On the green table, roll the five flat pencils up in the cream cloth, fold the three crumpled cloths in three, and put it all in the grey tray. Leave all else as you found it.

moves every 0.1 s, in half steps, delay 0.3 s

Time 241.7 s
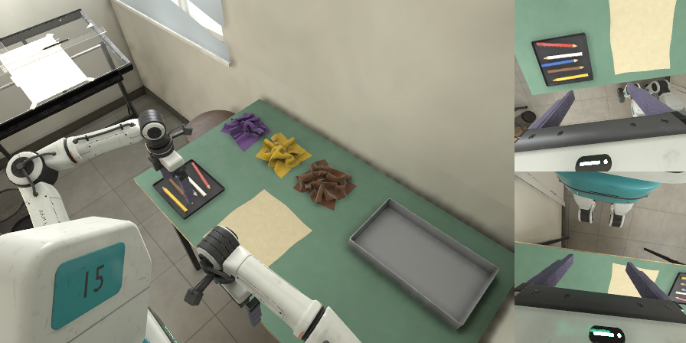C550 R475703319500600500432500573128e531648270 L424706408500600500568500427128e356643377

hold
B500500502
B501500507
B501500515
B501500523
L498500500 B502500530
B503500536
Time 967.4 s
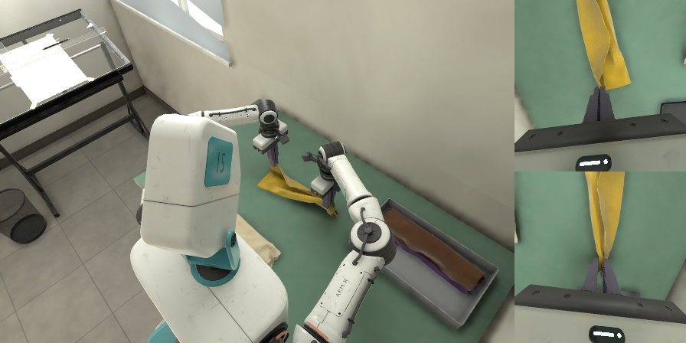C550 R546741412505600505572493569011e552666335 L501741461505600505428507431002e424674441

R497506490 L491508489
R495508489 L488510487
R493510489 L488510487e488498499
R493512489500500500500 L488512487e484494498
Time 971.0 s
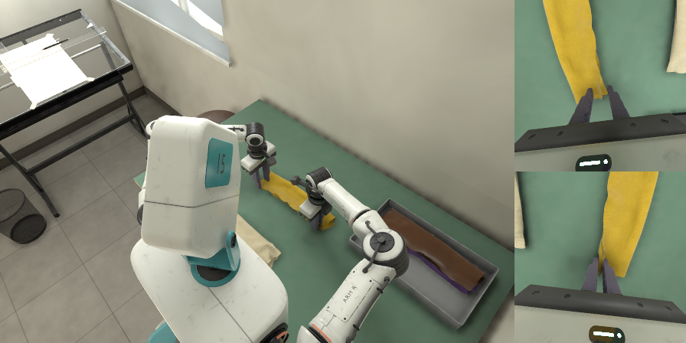C550 R536756401504600504572494569011e559669330 L488754448503600503428504430035e412677440

L500510500
L500514500
L500514500
L500512500
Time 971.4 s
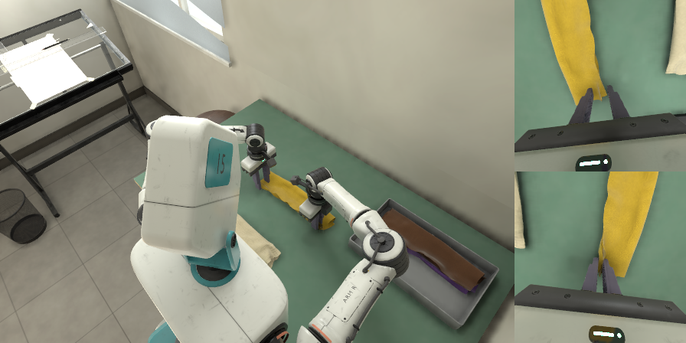C550 R536756401504600504572494569011e559669330 L489754447503600503428504431035e412678440

L500508500
L500504500
L500502500
hold
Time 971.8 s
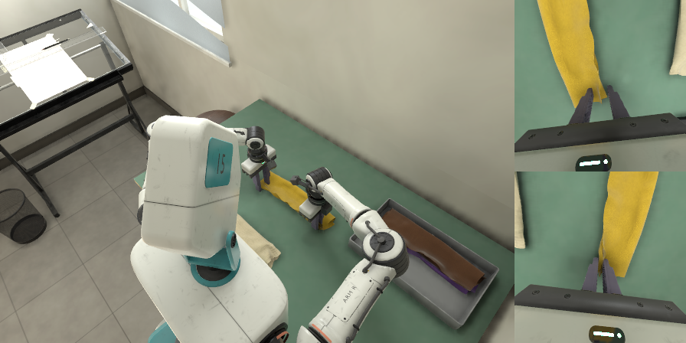C550 R536756401504600504572494569011e559669330 L489757447503600503428504431035e412679440

R500500500498500500500
hold
hold
L500502502500500500496
L502502502
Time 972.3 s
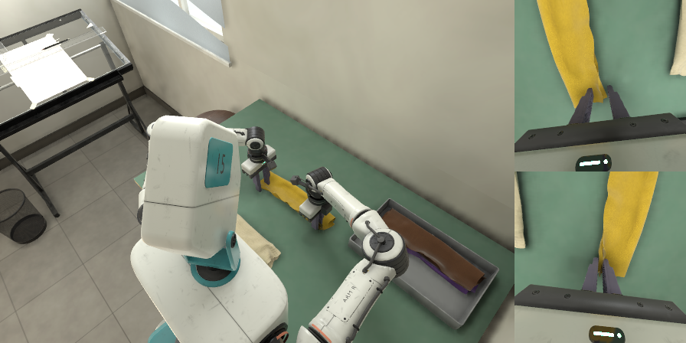C550 R536756401504600504572495569011e559669330 L489758447503600503428504431035e412679440

L504502503500500500494
hold
L502502502500500500495
hold
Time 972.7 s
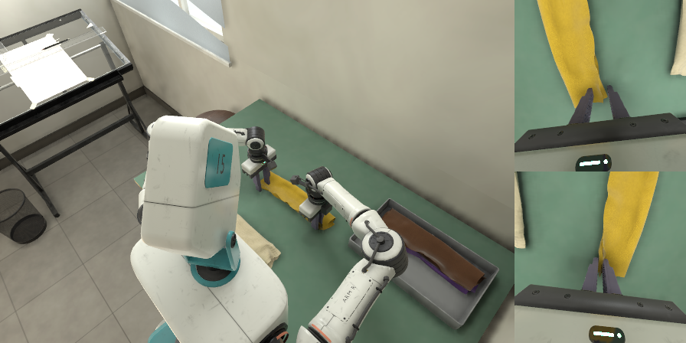C550 R536756401504600503572495569011e558669330 L489758447503600503428505430031e412679440

L502502504500500500496
L504502503
L504502503500500500496
hold
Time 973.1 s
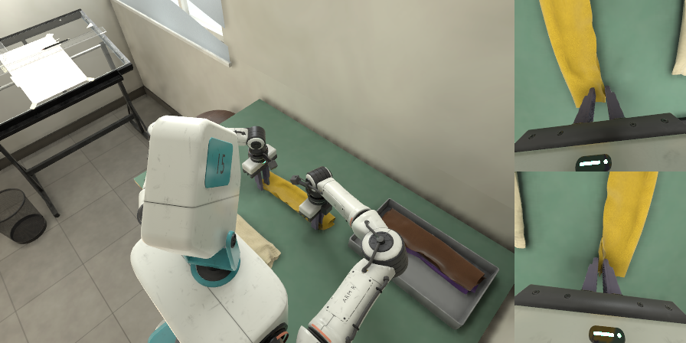C550 R536756401504600503572495569011e558669330 L489758448503600503428505430024e413679440

L502502504500500500496
L504502503
L505502505500500500496
L507502507
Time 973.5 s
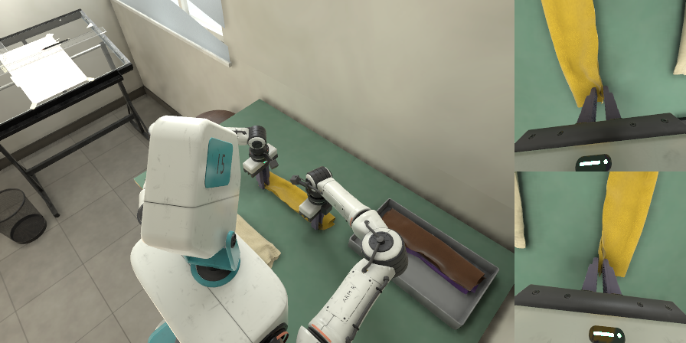C550 R536756401504600503572495569011e558669330 L490757448503600503428505430012e414679440

L505504505500500500497
hold
hold
hold
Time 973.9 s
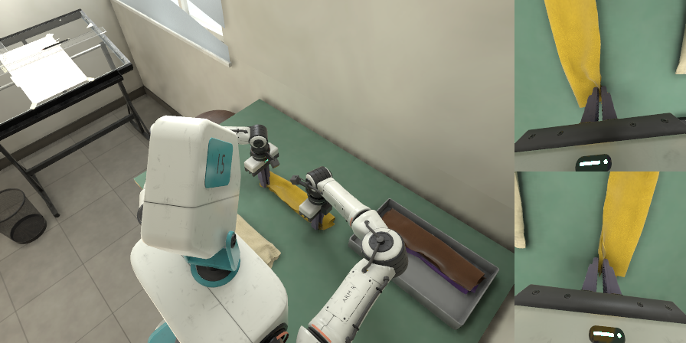C550 R536756401504600503572495569011e558669330 L491757449503600503428504430003e415679441

L500504502500500500497
L500502502
R500496502 L500498502
R502494504 L502492502502500500504
R502490504 L502486502
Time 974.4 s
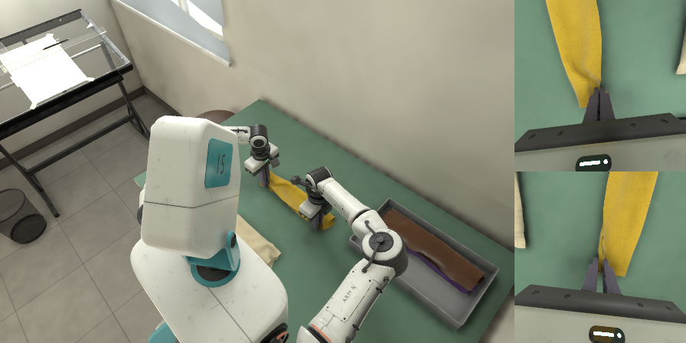C550 R536756401504600503572495569011e558669330 L491757449503600503428504430003e415679441

R502488504 L502482502
R504486503 L504480503
R505484505 L506476503500500498500e502484500
R507478509502500500500 L507474505502500498500
